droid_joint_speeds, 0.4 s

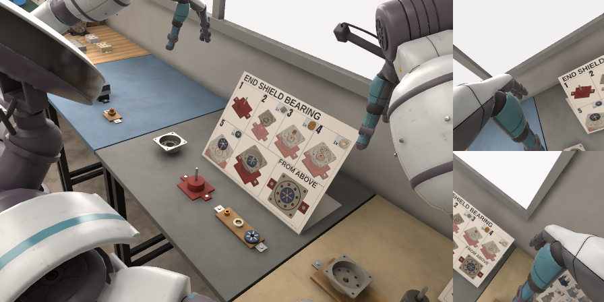R joints 131 63 -58 112 -102 98 -135, 697 -321 1151, -1 0 -100, 100 0 -1, 119, tips 21 -14 152, 30 130 154, 6 130 155. L joints 130 56 -58 105 73 -97 43, 759 295 1141, -1 0 -100, -100 0 1, 119, tips 22 14 152, 30 -130 154, 6 -130 154. Torso joints 281. Base. Camera 33 -482 1488, 64 52 -57, 67 -73 9

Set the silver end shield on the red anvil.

[-0.03, -0.04, -0.03, -0.08, -0.04, -0.03, -0.04, 0.00, 0.000, 0.000, 0.000, 0.000, 0.000, 0.000, 0.000, 0.000, 0.000, -0.03, -0.04, -0.03, -0.09, -0.03, 0.03, -0.04, 0.00, 0.000, 0.000, 0.000, 0.000, 0.000, 0.000, 0.000, 0.000, 0.000, 0.000, -0.128, 0.000, -0.005]
